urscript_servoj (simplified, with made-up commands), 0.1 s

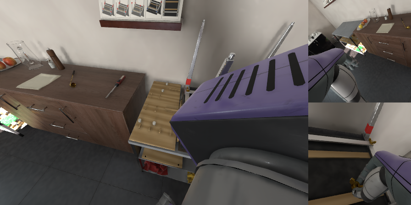R joints -16 10 94 129 43 -99 43, 19 -567 149, 16 12 -98, -13 -98 -15, 3, tips 16 34 124, 16 60 125, 7 45 63, -10 43 55. L joints 26 125 38 76 117 -90 8, 435 408 592, 0 0 -100, -100 0 0, 96, tips 15 12 123, 21 -106 124, 4 -106 125, -13 -107 122. Torso joints 394. Base. Head -50 45. Camera 150 -62 533, 45 -54 -71, -77 -64 0
right: servoj([-0.2836, 0.1795, 1.6351, 2.2508, 0.7514, -1.7229, 0.7446])
right: rq_move(246)
right: set_thumb([0.016, 0.034, 0.124])
right: set_index([0.016, 0.060, 0.125])
right: set_middle([0.007, 0.045, 0.063])
right: set_ring([-0.010, 0.043, 0.055])
left: servoj([0.4486, 2.1783, 0.6711, 1.3245, 2.0398, -1.5666, 0.1447])
left: rq_move(0)
left: set_thumb([0.015, 0.012, 0.123])
left: set_index([0.021, -0.106, 0.124])
left: set_middle([0.004, -0.106, 0.125])
left: set_ring([-0.013, -0.107, 0.122])
set_torso([0.394])
set_base([0.000, 0.000, 0.0000])
set_head([-0.8717, 0.7868])

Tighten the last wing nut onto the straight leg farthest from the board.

right: servoj([-0.3089, 0.1266, 1.6770, 2.2307, 0.6148, -1.7413, 0.8436])
right: rq_move(255)
right: set_thumb([0.017, 0.046, 0.120])
right: set_index([0.018, 0.049, 0.122])
